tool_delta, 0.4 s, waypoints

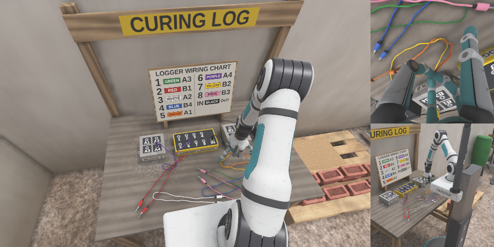R 279 866 522, 1 100 0, -20 0 98, 0, tips 0 -7 135, 95 -31 143, 5 4 136, -6 6 136, -90 -30 144. Base. Camera 976, 0 76 64, 100 0 0

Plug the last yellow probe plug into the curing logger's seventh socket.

R566504533500501500501t500510491i504499497m492493493r507492492l501501501 B500500500
